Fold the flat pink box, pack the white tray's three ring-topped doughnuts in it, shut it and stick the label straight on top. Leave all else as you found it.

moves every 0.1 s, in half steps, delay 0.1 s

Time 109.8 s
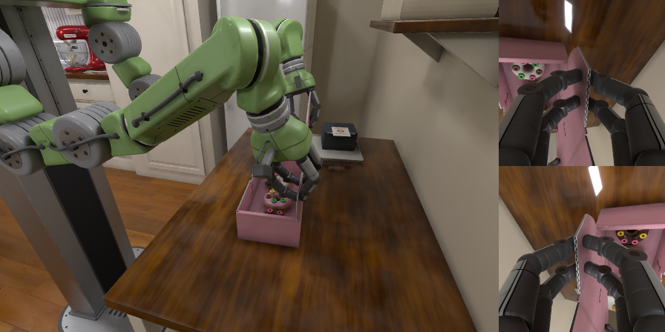C530 R521565346538591516413528541000t518494646i518507645m482508646r482495646e430541355 L540565428526592469596472497000t519507646i518494646m482493646r482506646e457545458

R486498507499534504500i500472483 L484498500500466503500m500531481
R480498511500550506500 L476498498500450506500
R477498515503556505500 L473498498502444507500
R479498516506556505500 L474498496500444506500
R481500516506556505500 L477498493499444507500
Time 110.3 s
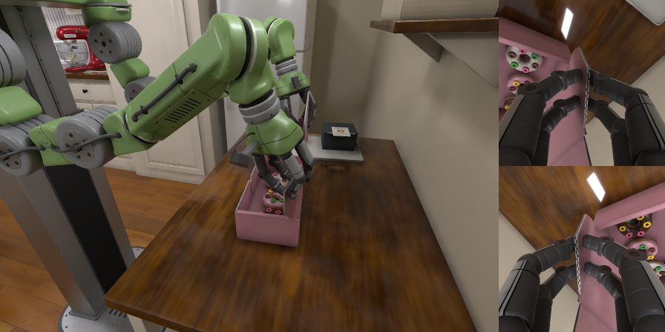C530 R518565348538593504431525568000t518494646i518507645m482508646r482495645e427543359 L536565429531593480592476530000t519507646i518494646m482493646r482506646e453548456

R486500517508556507500 L479500490497444510500
R489500519509556508500 L481500489494442510500
R489498519512556505500e509498511 L482498487492444509500e495494485
R490498521513556500500e505502512 L482498484491446508500
R490500521514556499500e502502513 L482498484488446505500
